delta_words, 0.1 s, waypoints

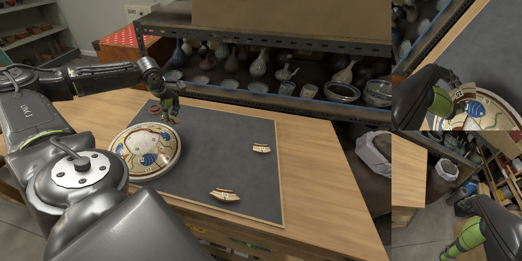R 470 229 -114, 0 100 0, 71 0 70, 96, tips 15 -12 123, 21 106 124, 4 106 125, -13 107 122, -28 104 102. L -105 451 516, -11 97 -22, -40 -25 -88, 31, tips 15 -25 124, 24 -70 125, 7 -71 125, -10 -42 56, -22 -41 51. Base. Head 46 46. Camera 592, 0 72 70, 100 0 0

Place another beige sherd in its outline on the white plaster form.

R right 0 L left 18 up 6 near 39 tipnear 4 cw 29 tipleft 4 close 14t501489498i499505499m500504499r500500500l500500500 B500500500 E499500
